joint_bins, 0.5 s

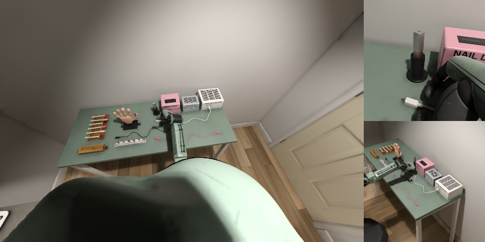R joints -33 11 90 22 -60 13, 515 418 26, -22 44 -87, 90 44 -1, 14, tips 23 33 129, 23 80 131, 8 52 89, -14 49 80. Torso joints 646. Base. Head 25 56. Camera 94 31 834, 51 24 -83, 43 -90 0

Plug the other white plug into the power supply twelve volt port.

121 133 115 124 139 133 31 128 128 128 128 128 128 128 128 128 128 128 128 128 128 128 128 128 128
